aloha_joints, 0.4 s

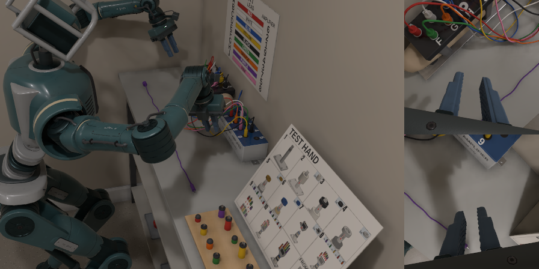R joints 123 56 -108 112 -82 76 2, 474 -224 178, 34 10 -93, 76 -61 21, 17. L joints 111 63 -93 95 -78 78 -29, 527 302 199, 36 -26 -89, -84 -50 -19, 24. Torso joints 255. Base. Camera -38 -1301 951, 34 76 -56, 93 -38 5
[1.932, 1.102, -1.622, 1.655, -1.357, 1.363, -0.500, 0.22, 2.154, 0.978, -1.879, 1.954, -1.429, 1.333, 0.031, 0.16, 0.255, 0.000, 0.000, 0.000]

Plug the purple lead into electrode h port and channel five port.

[1.962, 1.124, -1.668, 1.716, -1.447, 1.568, -0.643, 0.22, 2.168, 0.913, -1.919, 1.977, -1.401, 1.537, -0.085, 0.16, 0.255, 0.000, 0.000, 0.000]
